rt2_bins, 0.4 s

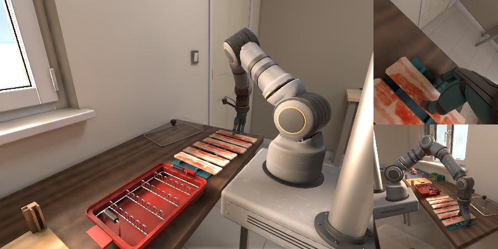R 359 -290 29, 2 57 -82, -2 -82 -57, 27, tips 13 18 105, 18 57 106, 4 57 105. Base. Camera -16 537 410, 60 -73 -34, -78 -62 -3

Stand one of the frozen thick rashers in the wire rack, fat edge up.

0 128 132 140 128 128 126 217 128 132 128 128 123 128 128 123 128 128 128 128
